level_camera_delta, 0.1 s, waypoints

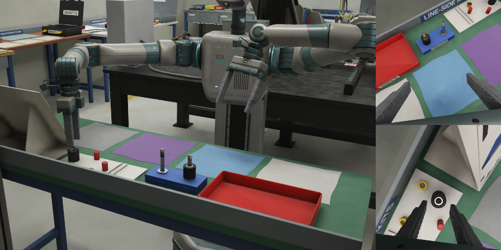R -399 555 1372, 0 100 0, 9 0 100, 52. L 164 419 1375, -35 89 -29, -63 0 77, 128. Base. Camera 645, 1 34 94, 100 -1 0

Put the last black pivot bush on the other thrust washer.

R494519503500500500500 L501500500
